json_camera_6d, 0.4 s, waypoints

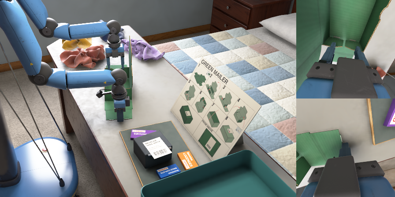R -129 94 1641, -1 82 57, 10 56 -82, 0. L -173 -173 1905, 0 82 58, -99 7 -9, 63. Base. Camera 1022, 1 -82 -57
{"right": {"position": [-0.129, 0.094, 1.641], "rotation": [0.995, -0.051, 0.088, 0.101, 0.563, -0.820], "gripper": 0.000}, "left": {"position": [-0.173, -0.173, 1.905], "rotation": [0.111, 0.574, -0.811, -0.994, 0.066, -0.089], "gripper": 0.063}, "base": [0.000, 0.000, 0.000]}

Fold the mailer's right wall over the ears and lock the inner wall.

{"right": {"position": [-0.127, 0.088, 1.645], "rotation": [0.995, -0.043, 0.087, 0.096, 0.579, -0.809], "gripper": 0.000}, "left": {"position": [-0.173, -0.160, 1.913], "rotation": [0.113, 0.568, -0.815, -0.994, 0.055, -0.099], "gripper": 0.064}, "base": [0.000, 0.000, -0.001]}
